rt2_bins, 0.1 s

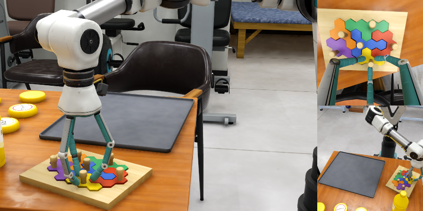R 573 228 35, 1 0 -100, -68 74 0, 30, tips 0 -21 200, 18 11 199, -18 11 200. Camera 291 1029 478, 14 -94 -32, -99 -16 1

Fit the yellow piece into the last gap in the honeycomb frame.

0 128 128 138 128 128 128 211 128 128 128 128 128 128 128 128 128
